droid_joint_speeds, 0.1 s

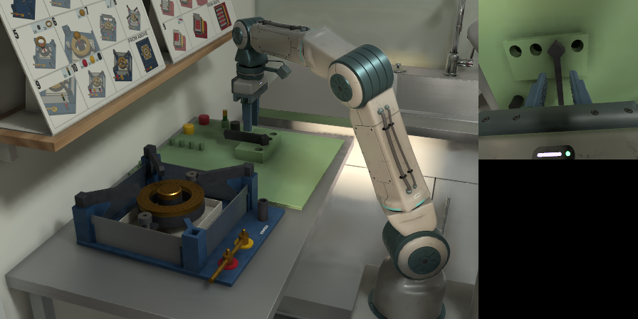R joints -22 18 -60 85 16 86 -35, 484 -184 87, 0 0 -100, 5 100 0, 33. Torso joints 142. Base. Camera 58 1060 623, 31 -85 -43, -94 -34 -1

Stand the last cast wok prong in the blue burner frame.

[-0.03, -0.01, 0.02, 0.17, -0.01, -0.16, 0.00, 0.70, 0.000, 0.000, 0.000, 0.00]
